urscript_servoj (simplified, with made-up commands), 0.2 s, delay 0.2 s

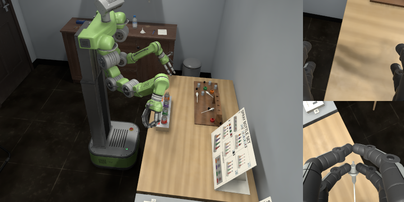R joints 38 18 73 42 38 -163 -140, 397 -612 252, -21 -49 -85, -90 43 -2, 0, tips 18 -8 146, 18 5 146, -18 11 147, -18 -12 147. L joints -1 -48 80 91 28 -106 131, 498 217 104, 58 9 -81, 15 -99 -1, 126, tips 18 74 147, 18 -74 147, -18 -74 147, -18 74 147. Torso joints 673. Base. Camera 497 -1580 1254, -7 76 -65, 99 11 2
right: servoj([0.6687, 0.3120, 1.2710, 0.7260, 0.6581, -2.8438, -2.4480])
right: rq_move(255)
right: set_thumb([0.018, -0.008, 0.146])
right: set_index([0.018, 0.005, 0.146])
right: set_middle([-0.018, 0.011, 0.147])
right: set_ring([-0.018, -0.012, 0.147])
left: servoj([-0.0094, -0.8340, 1.3953, 1.5836, 0.4870, -1.8467, 2.2879])
left: rq_move(0)
left: set_thumb([0.018, 0.074, 0.147])
left: set_index([0.018, -0.074, 0.147])
left: set_middle([-0.018, -0.074, 0.147])
left: set_ring([-0.018, 0.074, 0.147])
set_torso([0.673])
set_base([0.000, 0.000, 0.0000])

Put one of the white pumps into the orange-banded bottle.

right: servoj([0.3468, 0.1019, 1.1531, 1.2139, 0.2928, -2.7448, -2.7029])
right: set_thumb([0.018, -0.005, 0.145])
right: set_index([0.018, 0.002, 0.144])
right: set_middle([-0.018, 0.003, 0.145])
right: set_ring([-0.018, -0.005, 0.144])
left: servoj([-0.0091, -0.8350, 1.3959, 1.5847, 0.4884, -1.8466, 2.2875])
set_base([0.000, 0.000, -0.0002])
